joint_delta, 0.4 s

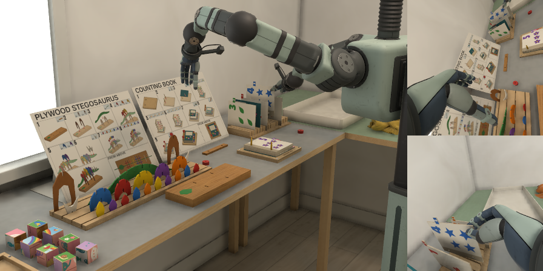R joints 92 16 56 55 39 43 46, 763 -229 188, 84 21 -50, 24 -97 1, 0, tips 13 34 104, 20 44 105, 6 44 105, -8 35 48. L joints 148 61 36 92 50 -22 -79, 530 373 325, 0 0 -100, -91 41 1, 81, tips 13 10 103, 18 -89 104, 3 -89 105, -11 -90 102. Torso joints 748. Base. Camera -914 1408 694, 76 -57 -30, -60 -80 0

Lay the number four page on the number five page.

R510505504510509500501500t502514494i499493497m498492496r500500500 L500500500501500500500500 B500500500
